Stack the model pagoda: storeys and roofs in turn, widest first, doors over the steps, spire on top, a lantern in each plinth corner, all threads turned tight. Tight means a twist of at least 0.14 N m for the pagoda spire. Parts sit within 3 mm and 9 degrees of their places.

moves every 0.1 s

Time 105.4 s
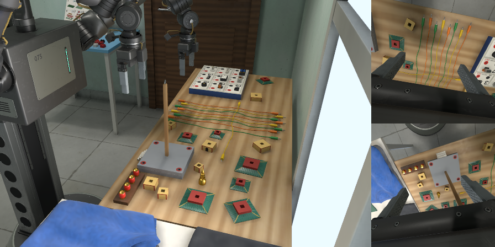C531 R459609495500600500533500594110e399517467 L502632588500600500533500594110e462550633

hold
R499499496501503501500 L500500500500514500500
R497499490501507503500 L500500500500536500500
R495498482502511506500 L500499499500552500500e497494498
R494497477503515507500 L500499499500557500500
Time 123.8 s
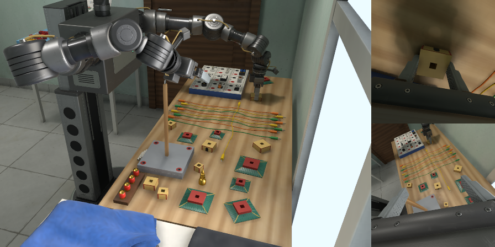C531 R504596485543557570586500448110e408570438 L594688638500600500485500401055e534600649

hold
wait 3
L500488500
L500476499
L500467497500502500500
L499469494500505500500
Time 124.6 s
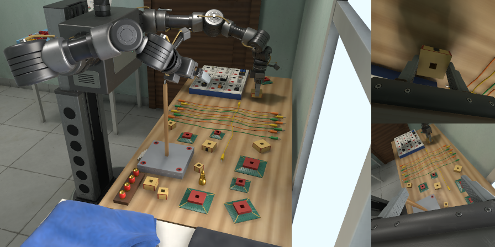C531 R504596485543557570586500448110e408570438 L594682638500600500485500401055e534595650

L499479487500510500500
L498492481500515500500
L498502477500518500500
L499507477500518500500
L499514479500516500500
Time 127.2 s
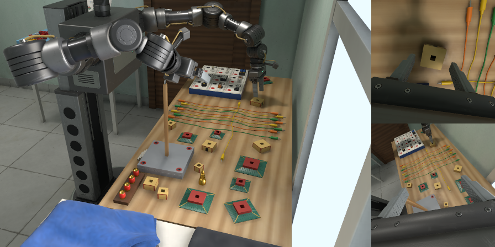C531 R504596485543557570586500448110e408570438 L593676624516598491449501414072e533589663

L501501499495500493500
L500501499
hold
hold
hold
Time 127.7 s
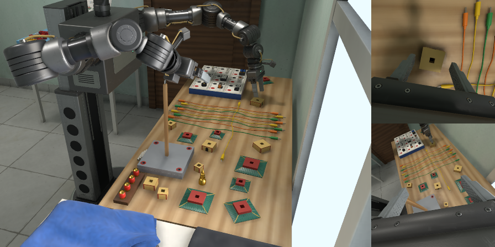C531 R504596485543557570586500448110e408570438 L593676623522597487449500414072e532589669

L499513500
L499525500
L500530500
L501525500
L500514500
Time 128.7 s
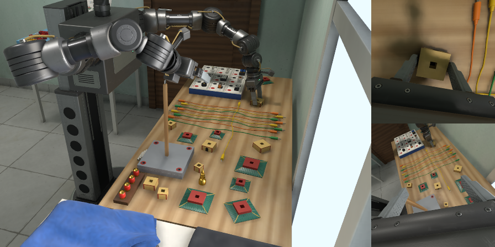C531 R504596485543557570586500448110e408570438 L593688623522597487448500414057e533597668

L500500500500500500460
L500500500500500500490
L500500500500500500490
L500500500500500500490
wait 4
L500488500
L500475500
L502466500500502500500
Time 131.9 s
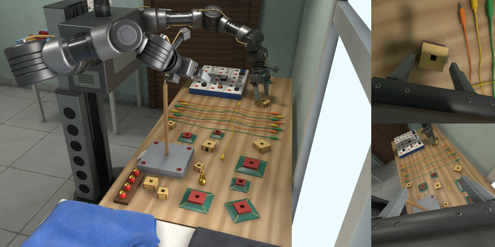C531 R504596485543557570586500448110e408570438 L597680624519596481430500429072e533594665

L487476510497490497500
L489483507496485496500
L490491505496482495500
L491496503496482494500
L491498503496482494500
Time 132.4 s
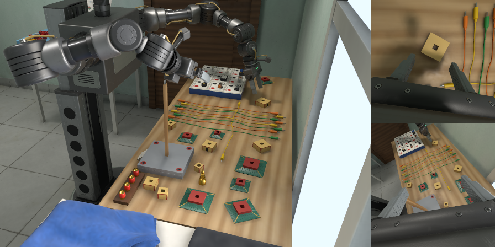C531 R504596485543557570586500448110e408570438 L592674627533593482452500412072e530590681

L492498503497482494500e496501513
L493499504498481494500e497499508
L494499503498482493500
L496500502498482493500
L498500500498481493500
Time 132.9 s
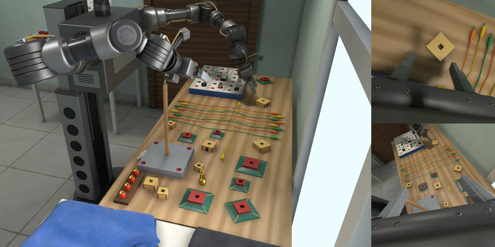C531 R504596485543557570586500448110e408569438 L589673628548587491483500402072e528591685

L500501500499481494500
L501501499500482494500
L503501499501482493500
L505500498501481493500
L506501498501481493500
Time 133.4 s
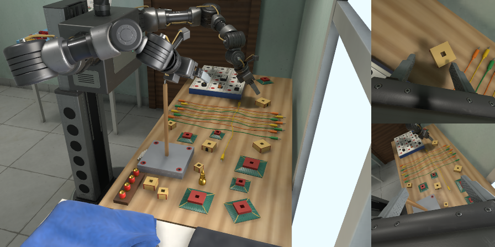C531 R504596485543557570586500448110e408569438 L590673628558581509515500401072e531593676

L507501497501481493500
L508502496502481494500e507504459
L509501495503481494500e505499452
L510501495503481494500e504496447
L511501495504481494500e500498444
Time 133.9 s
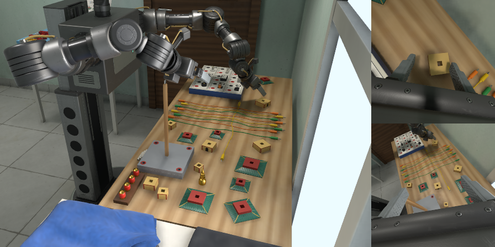C531 R504596485543557570586500448110e408570438 L595675626560574531547500412072e534594655

L512501495504481494500e497508446
L512502495504482495500e495516448
L511502496503484496500
L508501496503488497500
L505500497502493498500
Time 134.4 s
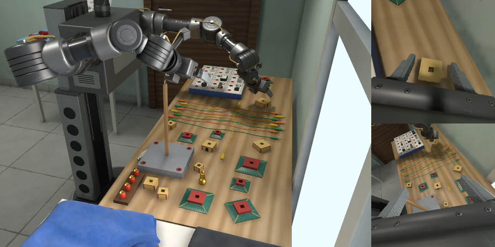C531 R504596485543557570586500448110e408570438 L600675623554568551569500427072e531600631

L502500499501497499500
hold
hold
hold
L500513500
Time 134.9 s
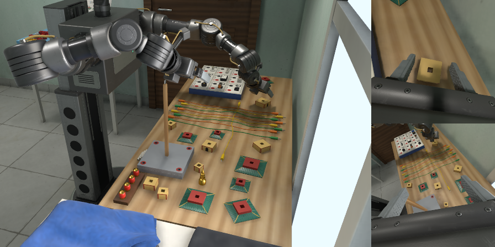C531 R504596485543557570586500448110e408570438 L601675623553567552570500428072e530601628

L499524500
L499530500
L500524500
L500515500
hold
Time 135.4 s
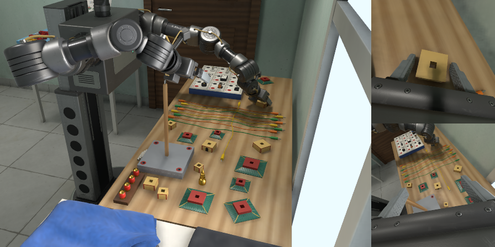C531 R504596485543557570586500448110e408570438 L601687623553567552570500428072e529610625

hold
L500499501500500500460
L500500501500500500460
L500500500500500500460
L500500500500500500460
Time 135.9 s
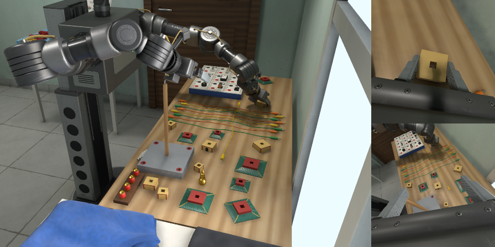C531 R504596485543557570586500448110e408570438 L601687623553567552570500428055e529610625

L500500500500500500490
L500500500500500500490
L500500500500500500490
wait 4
L500486500
L499472500
L497462498500501500500
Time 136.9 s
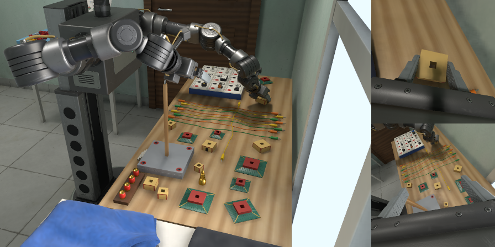C531 R504596485543557570586500448110e408570438 L600680623553567552569500428055e530606627

L493461494500504500500
L487465484500510500500e504461511
L480470476500515499500e501455508
L473474471500518500500e497452503
L470474470500519500500e493450498
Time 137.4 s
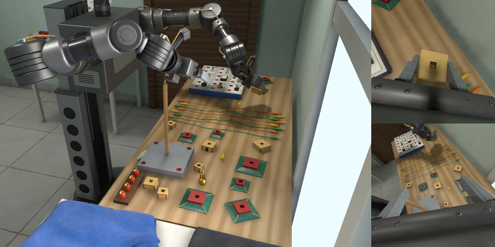C531 R504596485543557570586500448110e408570438 L591663612564566538551499414055e531585632

L470474469500519501500e490452496
L470475469500519501500e491462499
L470475468500520501500e492469502
L471475467500520500500e492472504
L470474467500520500500e491472502
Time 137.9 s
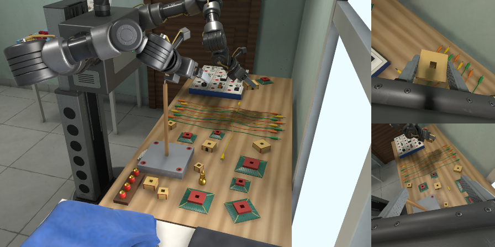C531 R504596485543557570586500448110e408569438 L576651597573567514519500402055e526566632

L469474467500520500500e490474502
L469473467500521500500e490475503
L470475468500520500500e490477504
L470474468500520500500
L469475467500520500500
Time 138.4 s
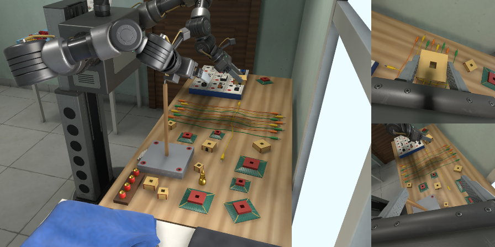C531 R504596485543557570586500448110e408570438 L560637580574566488484500401055e521554633

L468474467500520500500
L468474467499520500500
L467474468500520500500
L468474469500520501500
L467474468500521501500
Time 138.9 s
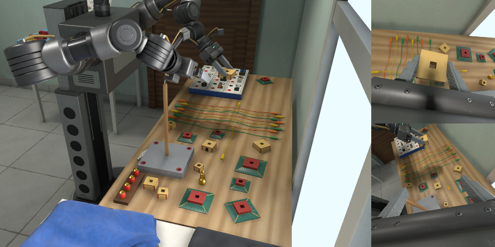C531 R504596485543557570586500448110e408570438 L543624564565567463451500413055e517545636

L467474468499521500500
L467474468499520500500
L467474468500520500500
L467475469500520500500
L466476468500520500500
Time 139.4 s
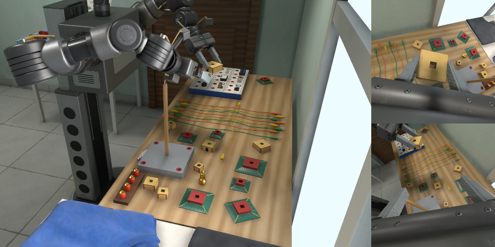C531 R504596485543557570586500448110e408570438 L526611548548566443424501436055e515541639

L467478468499520500500
L467480467499520501500
L468483468500520501500
L468484467500520500500
L468486467500520500500e499503487
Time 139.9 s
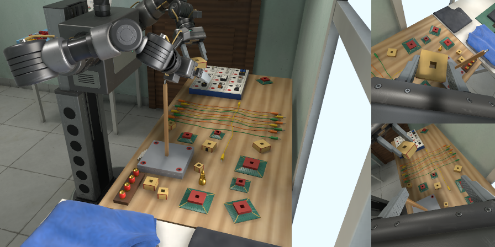C531 R504596485543557570586500448110e408570438 L509602531526567430406500466055e514542636

L468487466499521500500e499504484
L469490466499521500500
L469492465500520500500
L471495465500520500500
L471496465500520500500
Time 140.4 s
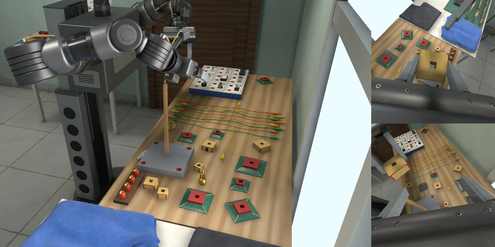C531 R504596485543557570586500448110e408569438 L494598513499567426400500501055e513545626

L472499465500519501500
L474500467500518501500
L480501474500515500500
L485502481499511500500
L492502490
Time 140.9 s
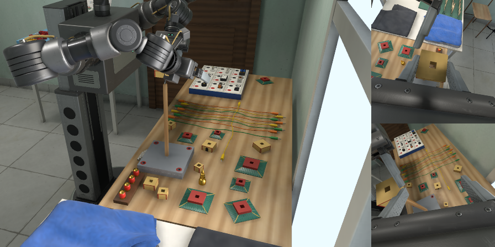C531 R504596485543557570586500448110e408569438 L483598500480567428404500527055e510550612

L497501498500502500500
L501499501
hold
hold
L499506500
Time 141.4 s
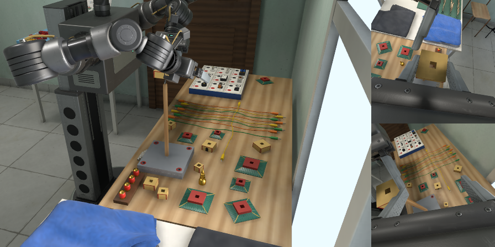C531 R504596485543557570586500448110e408570438 L483599500479567429404500528055e510550611

L499513500
L500517500
L501517500
L500519501
L500523501e504510498
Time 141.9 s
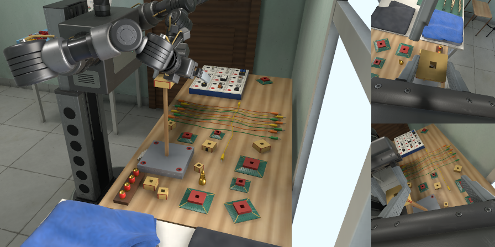C531 R504596485543557570586500448110e408570438 L483607499479567429404500527055e512555610

L500531501500499500500
L499540500
L499548500
L499551500
L500551500
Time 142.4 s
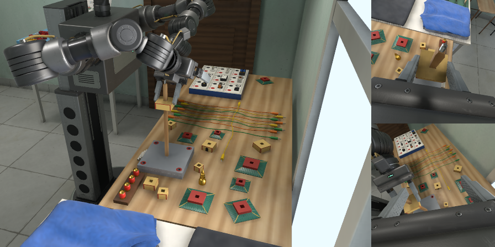C531 R504596485543557570586500448110e408570438 L483629500480567428404500527055e516567607

L500551500
L500552500
L500552500e504535493
L499552500e502534493
L499552500
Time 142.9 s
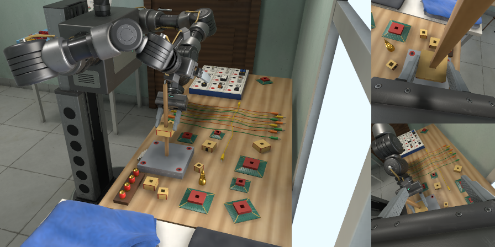C531 R504596485543557570586500448110e408569438 L483656500480567428404500527055e519585604

L500551500
L500549500
L500541500
L499531500
L499520500
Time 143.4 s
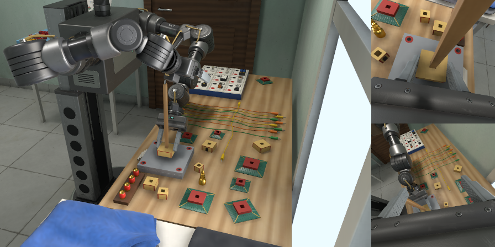C531 R504596485543557570586500448110e408569438 L483677499480567428404500527055e518602602

L499513500
L499507500
hold
hold
hold
L499500500500500500517
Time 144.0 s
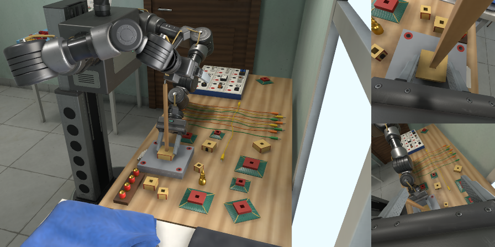C531 R504596485543557570586500448110e408569438 L483679500480567428404500527055e518605602

hold
hold
hold
R504505501500503500461 L503494506
R512514503500507500500 L505484516
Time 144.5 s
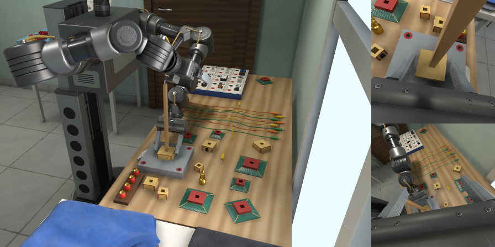C531 R505598485545557569584500446110e408570438 L483678501480567428404500527072e518604602

R520525504500513500500 L511475526500501500500
R526532506500517500500 L517470532500504500500
R530537506500519500500 L527471535500507500500e519470539
R531537506500520499500 L536478534500510500500e516476538
R531539506500520499500 L542482533500512500500e514481539
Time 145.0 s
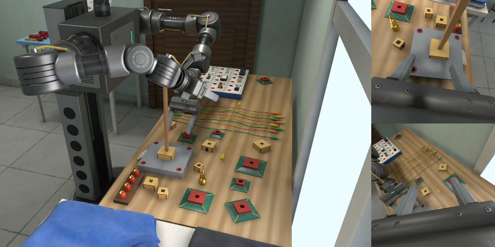C531 R519614488563557553564500424071e412575437 L496665517473567431407500537072e527592618

R531539505501521499500 L544483533500513501500e511484536
R530539505501521500500 L544484533500513501500
R530538505500521500500 L545484532500513500500
R529539505500520500500e537502508 L543484531500513500500
R530539505500520499500e541506510 L542484531500512500500
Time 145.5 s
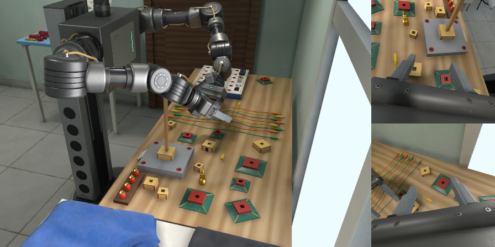C531 R534634490577557529534500406071e427578439 L518657533458567438417500556072e531585633

R529539504500520499500e544508513 L536487527500511500500
R529540505499521500500e549512517 L528490521500508500500
R529539504499521500500e551514521 L517494512501505500500
R528538505500520499500e550515524 L507497505
R527538504500520499500 L501499501500501500500
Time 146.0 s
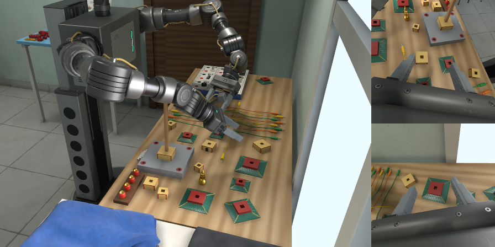C531 R548652492582556503503500400071e450584447 L528653540452567443423500564072e531581636

R527539504500520500500
R528539505499520500500
R527537505499520500500
R523532505500517499500
R516524503500513499500
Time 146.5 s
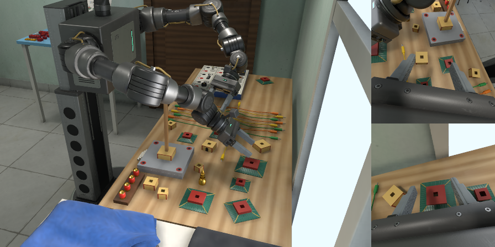C531 R562672494579556474469500405071e473596464 L528653540452567443424500565072e531581636

R509516502500509500500
R504506501
hold
hold
hold
R501512500
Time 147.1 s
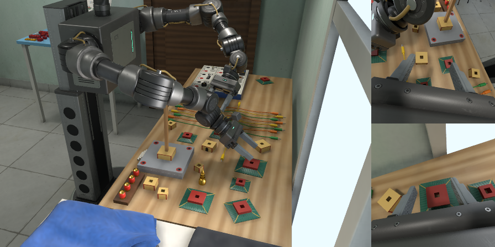C531 R563674494577556470463500407071e477600469 L528653540452567443424500565072e531581636

R501524499e503511507
R500530499499500500500
R500524500
R500515500
hold
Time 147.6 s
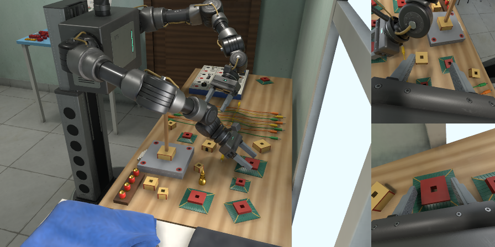C531 R564686494577556469463500407071e479606472 L528653540452567443424500565072e531581636

hold
R499500500500499500460
R499500500500499500460
R500500500500500500460
hold
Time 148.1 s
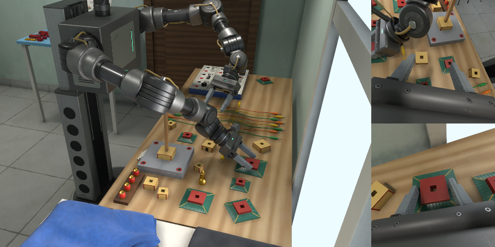C531 R564686494577556470464500407056e478606471 L528653540452567443424500565072e531581636

R500499500500500500460
R500499500500500500490
R500500500500500500490
R500500501500500500490
hold
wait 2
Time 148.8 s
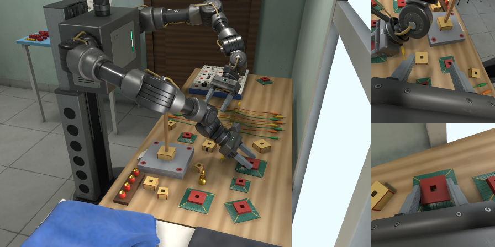C531 R564686494577556470464499407054e479606472 L528653540452567443424500565072e531581636

hold
hold
R500485500
R499471500
R497460500500498500500
R493459500500495500500
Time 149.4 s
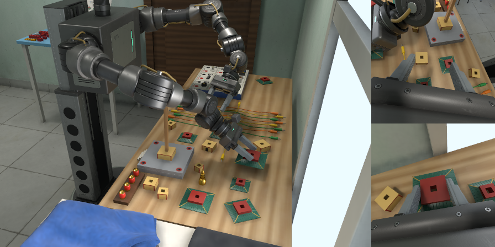C531 R563674494578556471466499406054e477601469 L528653540452567443424500565072e531581636

R487458501500490500500
R480459501500485500500e472467470
R476459502500481499500e462467466
R473459503501479499500
R472459503501479500500
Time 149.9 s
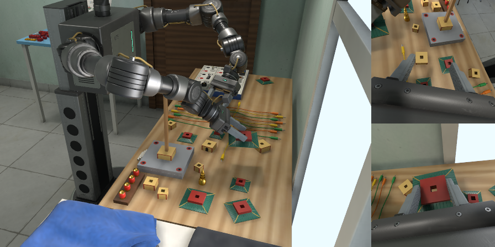C531 R552654495583555494493500400054e461585454 L528653540452567443424500565072e531581636

R473460503500479500500
R473459503500478500500
R472459504500478500500
R471459504500479500500
R471459503500479499500e457487486
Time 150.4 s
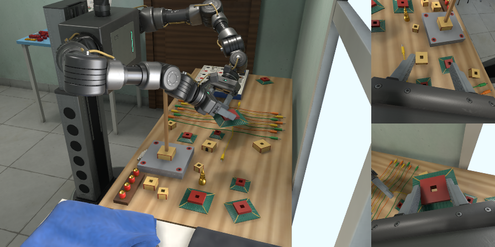C531 R539635497580556522526499404054e438578442 L528653540452567443424500565072e531581636

R471460502501479500500
R470459503501478500500
R470459503500478500500
R470460502500479500500
R469460502500479500500
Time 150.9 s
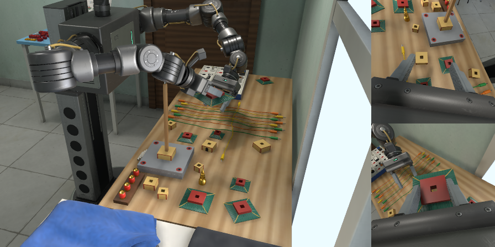C531 R523613498566555551562500421054e420574438 L528653540452567443424500565072e531581636

R467463503500479500500
R465465503500478500500e481492499
R463469503500479500500
R461472503500479500500
R458478504500479501500
